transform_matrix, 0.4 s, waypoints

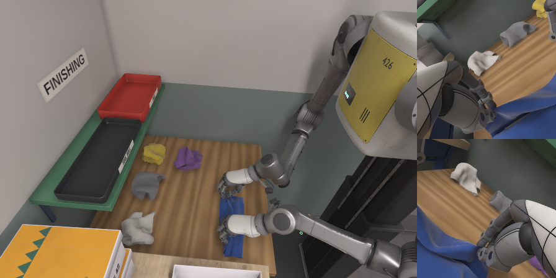R 433 -20 58, 24 2 -97, 97 7 25, 0, tips 18 46 133, 25 60 135, 7 59 134, -11 54 131. L 426 158 74, 25 -1 -97, -97 5 -25, 0, tips 18 -46 133, 25 -60 135, 7 -57 135, -11 -53 131. Base. Camera 495 572 885, 3 -75 -66, -100 -8 4
right matrix: -0.069 0.967 0.245 0.433 0.998 0.066 0.020 -0.020 0.003 0.245 -0.969 0.058; gripper: 0.000; thumb: 0.018 0.046 0.133; index: 0.025 0.060 0.135; middle: 0.007 0.059 0.134; ring: -0.011 0.054 0.131
left matrix: -0.053 -0.967 0.248 0.426 -0.999 0.052 -0.012 0.158 -0.002 -0.248 -0.969 0.074; gripper: 0.000; thumb: 0.018 -0.046 0.133; index: 0.025 -0.060 0.135; middle: 0.007 -0.057 0.135; ring: -0.011 -0.053 0.131
base: 0.000 0.000 0.000

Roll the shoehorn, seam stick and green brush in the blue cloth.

right matrix: -0.056 0.942 0.331 0.423 0.998 0.052 0.019 -0.021 0.001 0.332 -0.943 0.060; thumb: 0.019 0.059 0.128; index: 0.023 0.052 0.132; middle: 0.007 0.056 0.133; ring: -0.011 0.056 0.131
left matrix: -0.050 -0.944 0.326 0.414 -0.999 0.048 -0.015 0.159 -0.002 -0.326 -0.945 0.073; thumb: 0.019 -0.058 0.128; index: 0.023 -0.051 0.132; middle: 0.007 -0.054 0.133
